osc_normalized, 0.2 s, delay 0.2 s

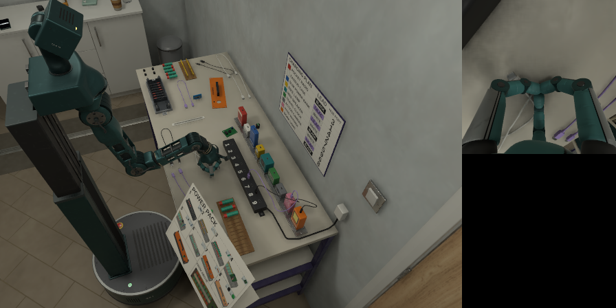R 468 -38 2, -1 -17 -99, -95 -30 6, 2, tips 0 -4 137, 8 5 135, -12 7 137. Base. Camera 204 -963 1298, 23 59 -77, 94 -35 1

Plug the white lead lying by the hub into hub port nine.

[-0.002, 0.002, 0.109, 0.000, 0.000, 0.000, 0.90, 0.000, 0.021, -0.014, -0.021, -0.011, -0.024, 0.019, -0.011, -0.022, 0.000, 0.000, 0.000]
